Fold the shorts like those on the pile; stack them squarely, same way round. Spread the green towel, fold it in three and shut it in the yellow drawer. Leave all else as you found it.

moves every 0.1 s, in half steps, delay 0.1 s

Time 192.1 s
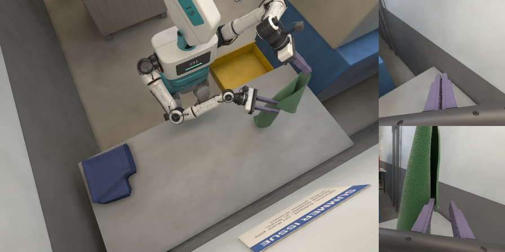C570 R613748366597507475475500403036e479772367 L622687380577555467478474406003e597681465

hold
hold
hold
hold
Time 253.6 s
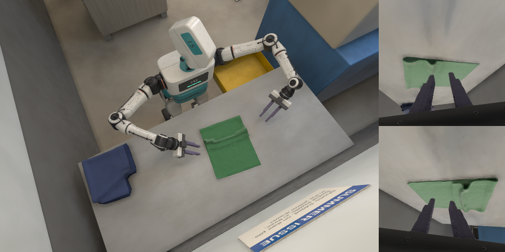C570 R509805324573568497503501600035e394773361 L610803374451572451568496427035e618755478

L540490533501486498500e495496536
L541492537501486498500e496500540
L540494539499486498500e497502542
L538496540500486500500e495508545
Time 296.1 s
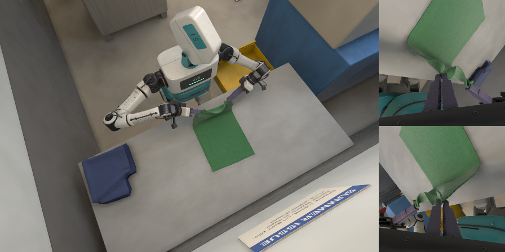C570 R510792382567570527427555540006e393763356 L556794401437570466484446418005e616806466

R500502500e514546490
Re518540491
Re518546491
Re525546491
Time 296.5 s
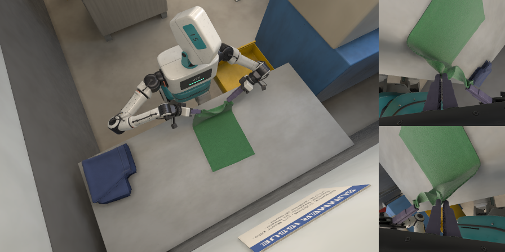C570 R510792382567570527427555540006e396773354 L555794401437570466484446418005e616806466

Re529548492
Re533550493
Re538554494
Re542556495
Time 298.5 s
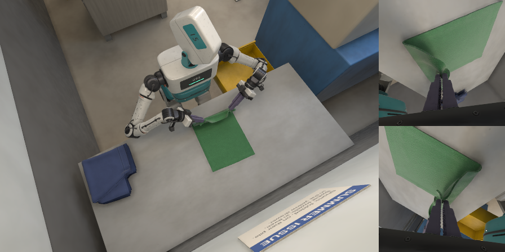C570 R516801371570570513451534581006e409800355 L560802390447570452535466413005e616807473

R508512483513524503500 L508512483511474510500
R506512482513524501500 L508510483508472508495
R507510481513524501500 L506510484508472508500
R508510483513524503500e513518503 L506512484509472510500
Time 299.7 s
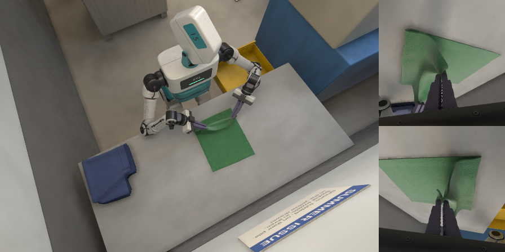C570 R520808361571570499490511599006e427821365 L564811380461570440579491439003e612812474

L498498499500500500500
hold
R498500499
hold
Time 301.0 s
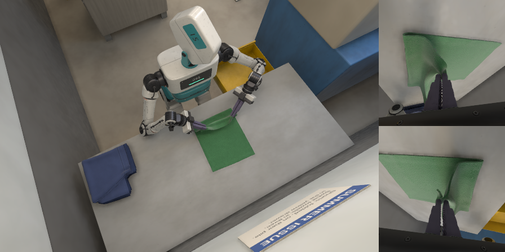C570 R519808362572570502481517597006e426820364 L563809381459571442570484431003e615808474

R497496503490482501500 L499496502494516491500
R499498504492482500500 L497496503494516491500
R499496504491482498500 L497496503494516491500
R497496505489482499500 L497496503495516491500
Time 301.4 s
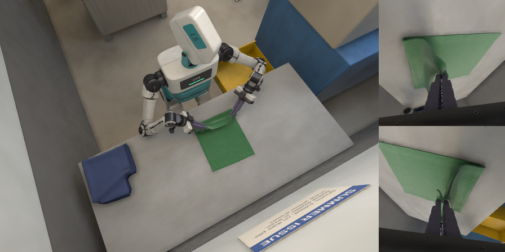C570 R519807363571570506469523592006e425819363 L563808382457570444560476424003e615807474

R497496505490482501500 L497496503496516493500
R499498502492484500500 L499496502494514493500
R499498502492486500500 L499498502494512493500
R499498502494490500500 L499498502497510495500
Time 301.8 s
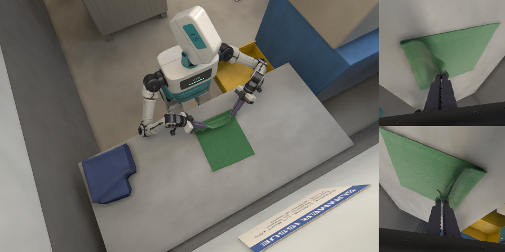C570 R518806364570570511457530585006e425818362 L562807382455571446549469419003e616807473

R499500502496494499500
L500500500499504498500
hold
hold
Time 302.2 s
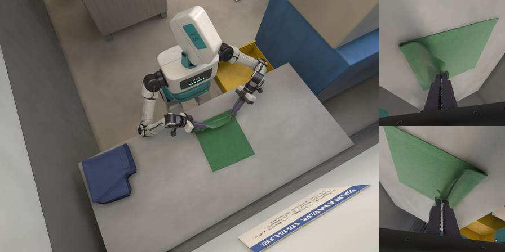C570 R518806364570570512453533582006e425817362 L562807383454571447544467417003e616806472

hold
hold
Re472476489
Re444450478
R500498500500498500500e436436476
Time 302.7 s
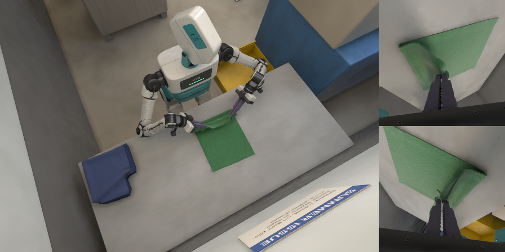C570 R518806364570571512453533582006e422815361 L562807383454571447544467417003e616806472

Re440434479
Re443430482
Re451432486
Re458434491
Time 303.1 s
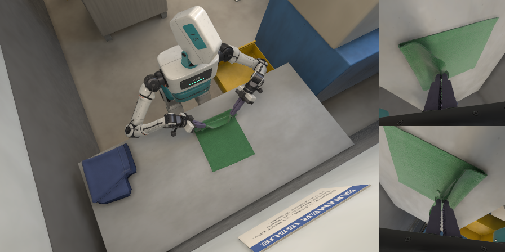C570 R518806364569571512452533581006e410801356 L562807383454571447544467417003e616806472

Re463436493
Re465438495
Re474442497
Re479446497
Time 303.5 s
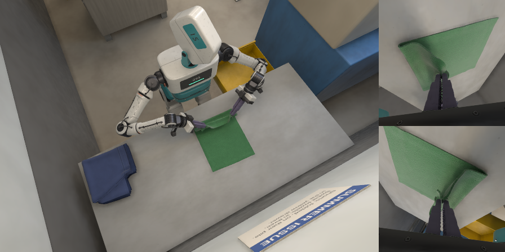C570 R518806364570571512452533581006e402787354 L562807383454571447544467417003e616806472

Re481448499
Re485450500
R500500500500500500500
Re498486501
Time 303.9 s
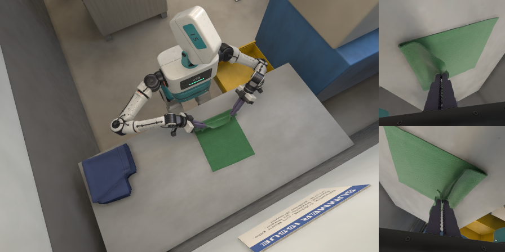C570 R518806364570571512452533581006e398775353 L562807383454571447544467417003e616806472

hold
hold
hold
hold
Le508492506
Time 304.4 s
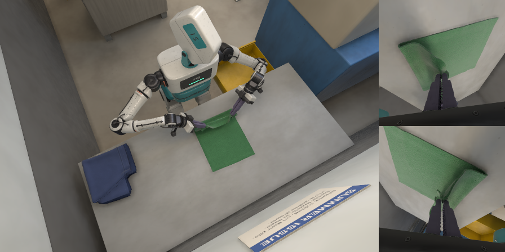C570 R518806364570571512452533581006e398774353 L562807383454571447544467417003e616806472

Le522464521
Le530440533
Le528432536
Le525432533
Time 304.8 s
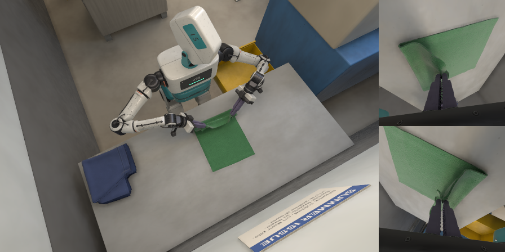C570 R518806364570571512452533581006e398774353 L562807383454572447544467417003e620799476

L498500501e520440528
Le516442523
Le513444519
Le509454516
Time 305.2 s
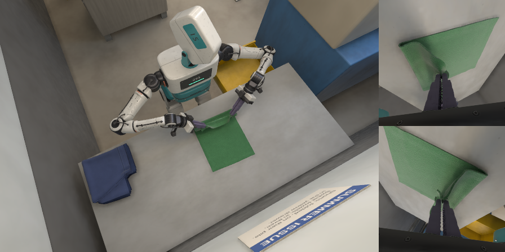C570 R518806364570571512452533581006e398774353 L562807383454571447544467417003e624785482

Le506464513
L502500501
hold
L500500500
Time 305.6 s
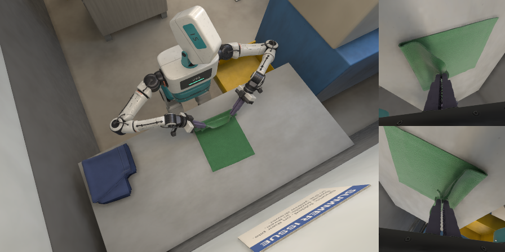C570 R518806364570571512452533581006e398774353 L562807383454571447544466417003e625777484

hold
hold
hold
hold
R497498503498496501500 L499496504498504501500
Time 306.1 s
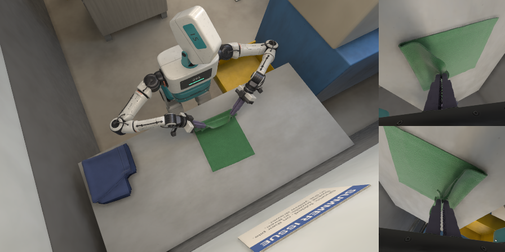C570 R518806364570571512452533581006e398774353 L562807383454571447544467417003e625777484

R494494510498492499500 L496494509498508499500
R493490514496488499500 L495490514497512497500
R491488519494484500500 L492486517495516495500
R490484523493480498500 L491482521495520495500
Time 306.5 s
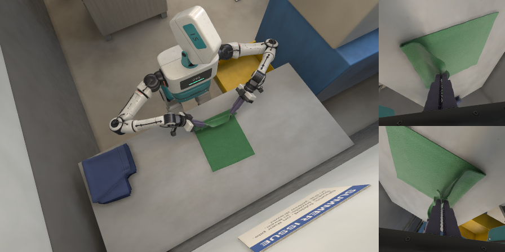C570 R517804366569571515447535577006e397773354 L561805385451571449538464415003e625776485

R489482528493478496500 L490480525495522495500
R487482528491478498500 L490478525494524493500
R487482528491478498500 L488478526492524494500
R489486528491478498500 L489482528493524496500
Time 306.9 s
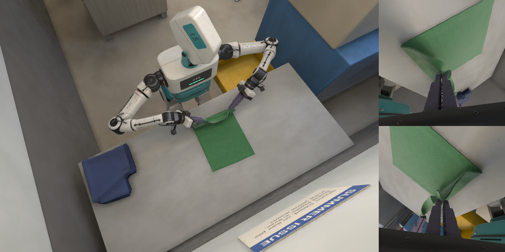C570 R514800372568571522436541565006e396772354 L559801390447571454522459412003e625774487

R487490528493478498500 L489488528495524495500
R486494531493478498500 L489492528495524497500
R486498531493480498500 L489496528495524497500
R486500531495480497500 L491498529493524496500
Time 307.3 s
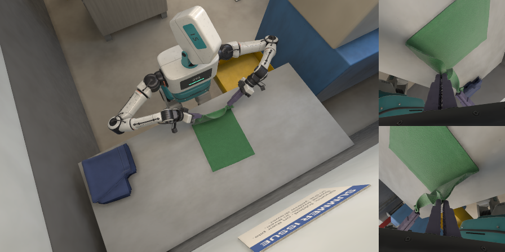C570 R511798379565571528428546551006e396772354 L556798396441570460505454411003e625773489

R486500531495480497500 L489498530493524496500
R487500528495482497500 L491496527495522497500
R490500523495484497500 L492498523497518497500
R492500517496488499500 L494498518498514499500
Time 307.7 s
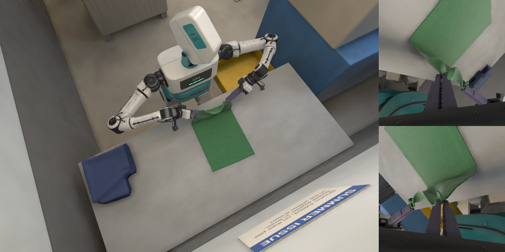C570 R508798385562570534422550539006e395772355 L554797403437570467489450414003e624771491

R495500512498492499500 L495498512498510499500
R498500507 L500500506499506498500
R499500502
hold
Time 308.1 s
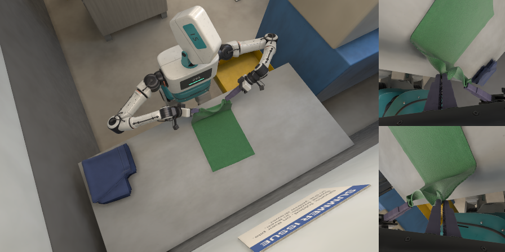C570 R507798387561570536421551534006e394773355 L554797405436571471483449416003e624771491

hold
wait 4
R501506498 L499506498500498500500
R503512495501504502500 L501514496501496502500
R504520493502508501500 L502522491502492501500
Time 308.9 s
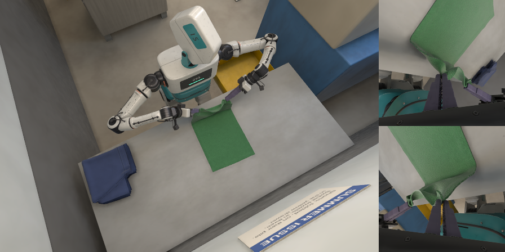C570 R507799387561571536421551535006e394773355 L554798404436571470484449415003e624771491

R506526490502510501500 L505526486502490501500
R508526483505514503500 L507524480502486501500
R512522474505518503500 L511522472505480503500
R513520470505520503500 L513520470507478502500
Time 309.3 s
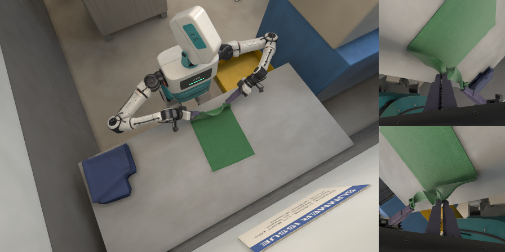C570 R509804384563571532424548543006e394774356 L555804401438570466492451413003e624771492

R514520469507520502500 L512520468507478504500
R514518469507520502500e504498499 L512520468505476505500
R514518469507520504500 L512518468505476503500
R513518470507522502500 L511520470505478503500
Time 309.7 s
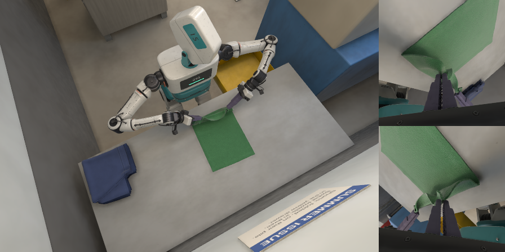C570 R512808378565571527429545555006e394775356 L557807395441570460507455411003e624774490

R513522470507522502500 L512522468505478505500
R512522468507520502500 L513524470505478505500
R514524469507520502500 L513524470505478505500
R513524470507520502500 L513524470505478505500
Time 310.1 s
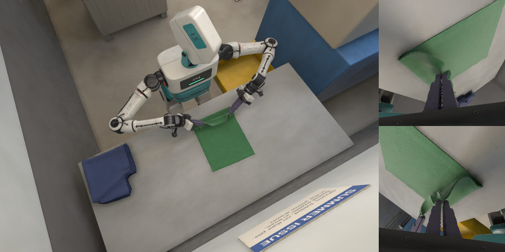C570 R515813370568571520439539569006e395776356 L560813387447570453525460412003e625777488

R513524470507520502500 L513524470505478505500
R511526472507520502500 L513528472505478505500
R510530477507518502500 L512532474506478507500
R510530477506516500500 L510532477505480505500
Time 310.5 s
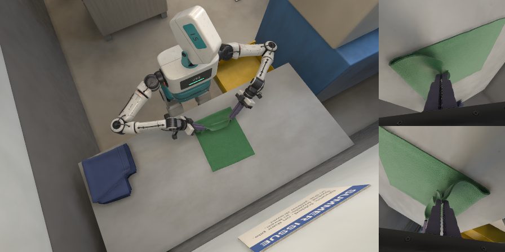C570 R518819364569571514449534579006e396779355 L563819381452570448540465415003e625781485

R509526479506514500500 L507528480505484503500e501510489
R507520486504510501500 L507520486503488503500
R504512491502508499500 L506514490501492504500
R501506496 L503508495501496502500
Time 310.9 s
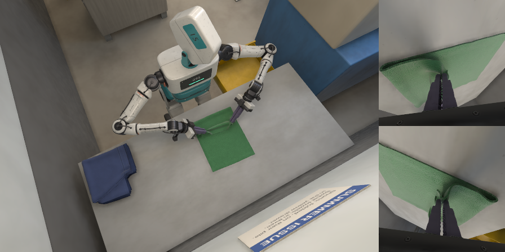C570 R520824360570571510457530585006e398781355 L565824377455571445550469419003e625783482

hold
hold
hold
R501500498500502500500 L500500500500498500500
R501500496 L501498498
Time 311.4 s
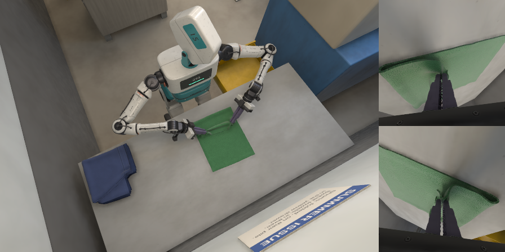C570 R520825360570571509458530586006e397782355 L565825376455570445551470420003e624784482

R500500492501502502500 L505498495500496500500
R501498487502504501500 L506498492500494500500
R501498487502506499500 L506500492500494500500
R500498485500506500500 L506500490500494500500
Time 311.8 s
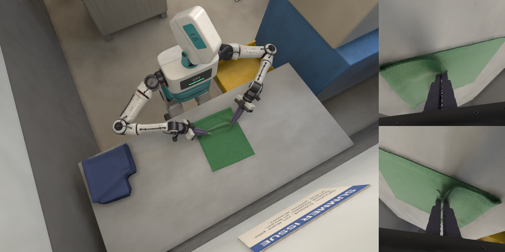C570 R520825358570571508460529587006e398782355 L566825375457571443554470421003e624784482

R500500484500506500500 L508498490500492500500
R502500483500506500500 L508498490502492501500
R500500485500506500500 L506498492500494500500
R501498487500504500500 L506500492500496500500
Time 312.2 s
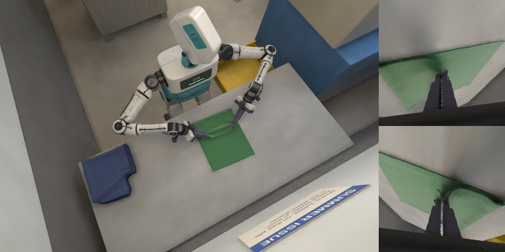C570 R520825354570571505464529589006e398782355 L567824373460571442558471424003e624785481

R499498490 L505500495500496500500
R500500494500502500500 L503500495500496500500
hold
hold
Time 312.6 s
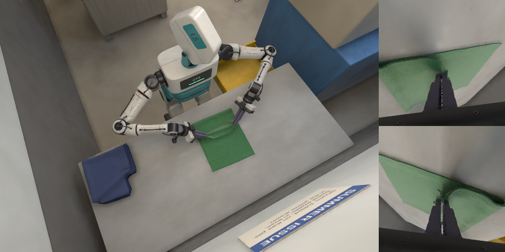C570 R520824353571571504466529589006e398782355 L568824372461571441560470425003e624785480

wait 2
R499500498498500501514 L502498499500500500517
R499500496498500501524 L504498499500500500527
R500498494 L507498496
R499498490500500500530 L509498494500500500533
R499496488 L510496491
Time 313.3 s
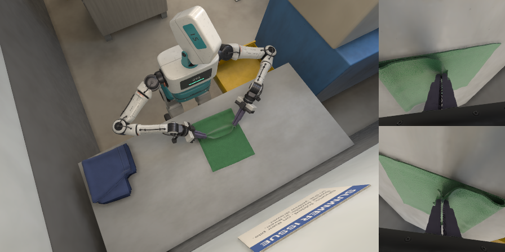C570 R520824352570571503466530589006e398782355 L568824371461571441559470425007e624785480

R498492486500500500513 L510494491500500500511
R498490484 L512490491
R498486484500500500505 L514486490500500500506
R497480482e499488498 L514480490
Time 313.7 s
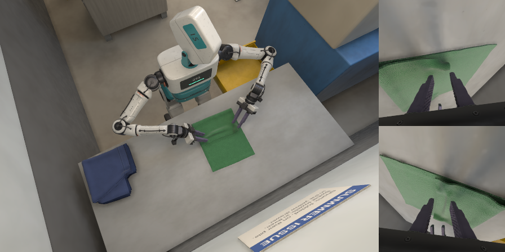C570 R520823349570571503466530589040e398781354 L571823370461571441559470425040e625786479

R499474480500500500503e499484496 L515476488
R500468475500502500500 L516468483
R502464470502504499500 L519462476502498501500
R507462465504506499500 L519462470503494503500
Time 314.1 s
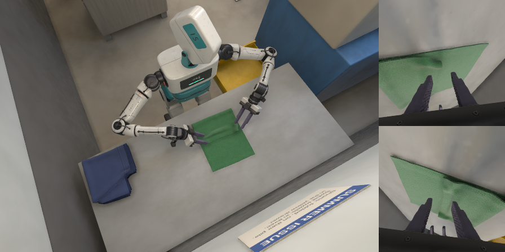C570 R520817344570571503466530589048e398778354 L574817367461571441559470425046e625785476

R511468458506510500500 L521468461503494505503
R517476456506512500500 L520476457503494505500
R518484460506510500500 L518484460503494505500
R510490475504506499500 L510492477
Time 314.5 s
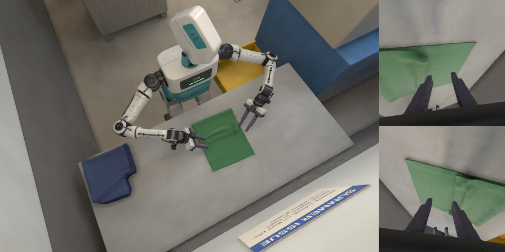C570 R522810336571571501472526593048e402777351 L579810359461571441563475427046e625786467

L504498493500498500500
L500500500
hold
hold
